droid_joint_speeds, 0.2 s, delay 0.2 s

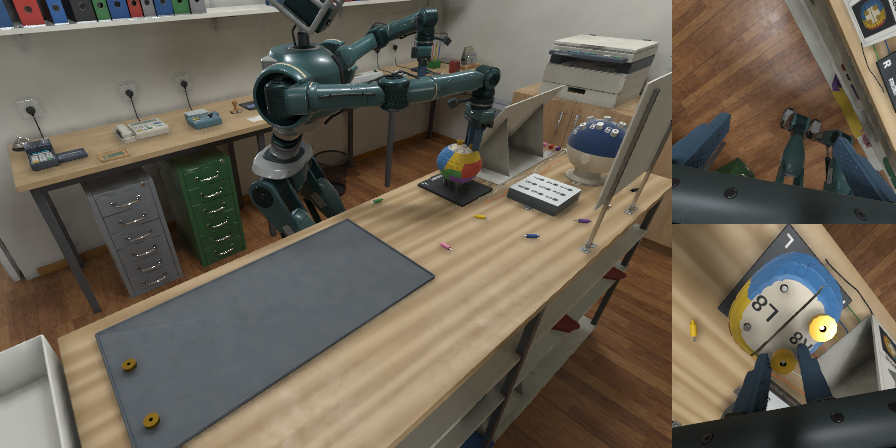R joints 93 -8 -90 34 -88 93 -162, 588 22 164, 0 0 -100, -42 91 0, 29. L joints 121 72 -97 114 -71 107 -125, 368 331 284, 0 0 -100, 19 -98 0, 110. Torso joints 365. Base. Camera 536 -1217 642, -27 79 -56, 95 31 -2

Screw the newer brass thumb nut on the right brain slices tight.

[0.00, -0.01, -0.01, -0.04, 0.03, 0.00, 2.18, 1.00, 0.00, 0.00, 0.00, 0.00, 0.00, 0.00, 0.00, 0.00, 0.000, 0.000, 0.000, 0.00]
